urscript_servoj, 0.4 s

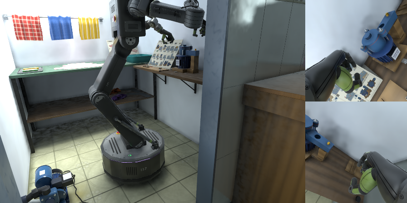R joints 63 50 -54 123 52 -89 52, 473 -184 1035, 0 0 -100, 99 13 0, 23, tips 17 21 106, 17 73 107, 6 44 74, -10 40 66, -21 39 60. L joints 49 64 -54 134 37 -75 45, 445 230 990, 19 14 -97, -95 29 -15, 9, tips 17 -30 106, 18 -64 108, 6 -43 74, -10 -40 66, -21 -39 60. Torso joints 457. Base. Camera -329 -1296 1027, 35 88 -32, 93 -38 -3
servoj([1.0968, 0.8791, -0.9376, 2.1393, 0.9083, -1.5586, 0.9054]) # right
rq_move(194) # right
set_thumb([0.017, 0.021, 0.106]) # right
set_index([0.017, 0.073, 0.107]) # right
set_middle([0.006, 0.044, 0.074]) # right
set_ring([-0.010, 0.040, 0.066]) # right
set_little([-0.021, 0.039, 0.060]) # right
servoj([0.8482, 1.1180, -0.9408, 2.3391, 0.6374, -1.3098, 0.7907]) # left
rq_move(232) # left
set_thumb([0.017, -0.030, 0.106]) # left
set_index([0.018, -0.064, 0.108]) # left
set_middle([0.006, -0.043, 0.074]) # left
set_ring([-0.010, -0.040, 0.066]) # left
set_little([-0.021, -0.039, 0.060]) # left
set_torso([0.457])
set_base([0.000, 0.000, 0.0000])

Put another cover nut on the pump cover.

rq_move(192) # right
set_thumb([0.017, 0.020, 0.106]) # right
set_index([0.017, 0.074, 0.108]) # right
servoj([0.5370, 0.9639, -0.5407, 2.3387, 0.6168, -1.4206, 0.6549]) # left
rq_move(230) # left
set_thumb([0.018, -0.030, 0.106]) # left
set_ring([-0.010, -0.041, 0.066]) # left
set_base([0.000, 0.000, -0.0003])
